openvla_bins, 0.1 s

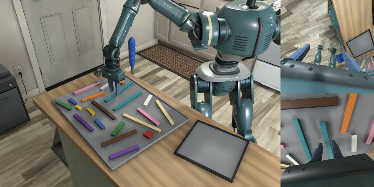R -127 -15 1213, 1 81 59, -80 -34 49, 30. L 642 -58 790, 0 81 59, -99 9 -12, 110. Base. Camera 1602, 0 -81 -59

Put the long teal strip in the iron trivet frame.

128 131 131 128 128 128 70 128 128 128 128 128 128 255 128 128 128
